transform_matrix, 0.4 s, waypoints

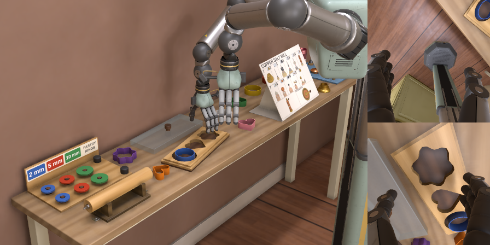R 520 -215 902, 0 0 -100, -65 76 0, 118, tips 0 -69 145, 23 67 147, 0 67 147, -23 67 146. L 430 225 1163, 0 0 -100, 0 -100 0, 126, tips 0 76 145, 23 -74 147, 0 -74 147, -23 -74 147. Base. Camera 496 1830 1879, 5 -90 -43, -100 -5 0
right matrix: -0.759 -0.652 0.004 0.520 -0.652 0.759 0.003 -0.215 -0.005 0.000 -1.000 0.902; gripper: 0.118; thumb: 0.000 -0.069 0.145; index: 0.023 0.067 0.147; middle: 0.000 0.067 0.147; ring: -0.023 0.067 0.146
left matrix: 1.000 0.001 -0.003 0.430 0.001 -1.000 -0.003 0.225 -0.003 0.003 -1.000 1.163; gripper: 0.126; thumb: 0.000 0.076 0.145; index: 0.023 -0.074 0.147; middle: 0.000 -0.074 0.147; ring: -0.023 -0.074 0.147
base: 0.000 0.000 0.000

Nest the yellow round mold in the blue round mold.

right matrix: -0.827 -0.562 0.001 0.468 -0.562 0.827 0.006 -0.355 -0.004 0.004 -1.000 0.909; middle: 0.000 0.066 0.146; ring: -0.023 0.066 0.146
left matrix: 1.000 0.001 -0.002 0.430 0.001 -1.000 -0.001 0.225 -0.002 0.001 -1.000 1.163
